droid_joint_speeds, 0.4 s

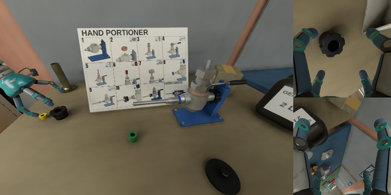R joints 20 90 -15 139 45 -80 96, 432 -428 1231, 72 -27 -64, 48 -48 74, 126, tips 0 -73 123, 72 0 123, 0 72 123, -72 0 123. L joints 60 76 -93 83 -44 45 -43, 449 401 987, 10 -50 -86, 81 -45 36, 104, tips 0 59 123, 59 0 124, 0 -59 123, -59 0 123. Torso joints 630. Base. Head 2 37. Camera 163 3 1238, 80 3 -61, 4 -100 0

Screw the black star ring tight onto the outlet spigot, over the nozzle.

[0.00, 0.00, 0.00, 0.00, 0.00, 0.00, 0.00, 0.00, 0.000, 0.000, 0.000, 0.000, 0.000, 0.000, 0.000, 0.000, 0.000, 0.000, 0.000, 0.000, -0.16, -0.13, 0.05, -0.16, 0.06, -0.05, -0.13, 0.29, 0.000, -0.009, 0.000, -0.012, 0.000, 0.000, 0.000, 0.015, 0.000, 0.015, 0.000, 0.000, 0.000, 0.000, 0.000, 0.000, 0.00, 0.00]
